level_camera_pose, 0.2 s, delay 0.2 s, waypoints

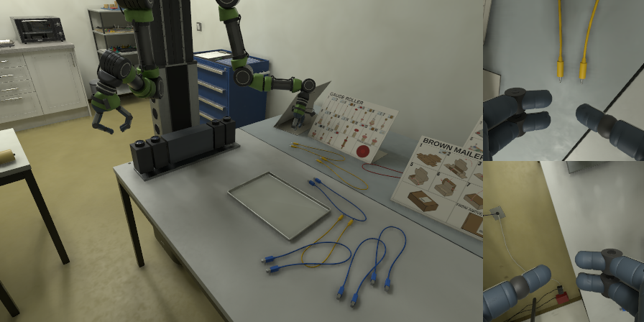R -437 447 930, 16 99 0, 87 -14 47, 22, tips 0 -20 130, 12 19 131, -12 18 131. L 326 648 1451, 0 99 16, -49 14 -86, 22, tips 0 20 130, 12 -19 131, -12 -19 131. Base. Camera 1479, 1 51 86, 100 -3 0
R391612482516599500587486547022t500500500i500500500m500500500 L582662613500599516451514414022t500500500i500500500m500500500 B500500500

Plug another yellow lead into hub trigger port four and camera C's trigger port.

R391612482515599501587486548021 L585669615500599516451514414022 B501500500
